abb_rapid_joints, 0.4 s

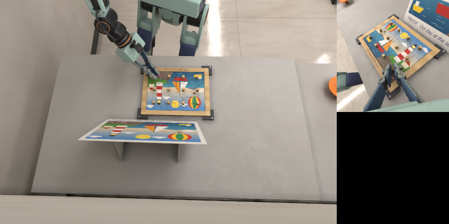R joints 36 43 22 135 -126 -24 -159, 350 75 43, 3 57 -82, 100 -5 1, 10. Torso joints 389. Base. Camera 775 331 895, -32 -15 -94, -39 92 -1
MoveAbsJ [35.8,42.5,21.7,135.0,-125.6,-23.6,-159.2], vmax, fine, tool0;
g_MoveTo 10.5;
Set_torso [389.1];
Set_base [0.0,0.0,0.0];

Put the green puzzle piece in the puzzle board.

MoveAbsJ [35.5,42.8,21.4,134.8,-126.1,-23.7,-159.2], vmax, fine, tool0;
g_MoveTo 29.7;
Set_base [0.0,0.2,0.0];
